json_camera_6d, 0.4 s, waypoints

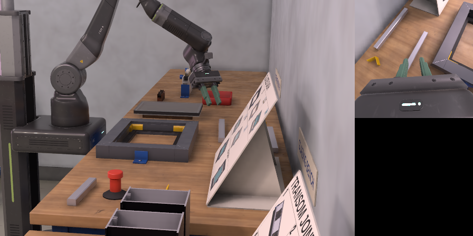R 131 -60 1951, 29 86 -42, -89 8 -44, 30. Base. Camera 495, 1 -97 -23
{"arm": {"position": [0.131, -0.060, 1.951], "rotation": [0.348, -0.500, -0.793, -0.892, 0.083, -0.444], "gripper": 0.030}, "base": [0.000, 0.000, 0.000]}

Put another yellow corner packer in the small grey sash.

{"arm": {"position": [0.285, -0.040, 2.004], "rotation": [0.548, -0.533, -0.644, -0.683, 0.158, -0.713], "gripper": 0.030}, "base": [0.000, 0.000, 0.000]}
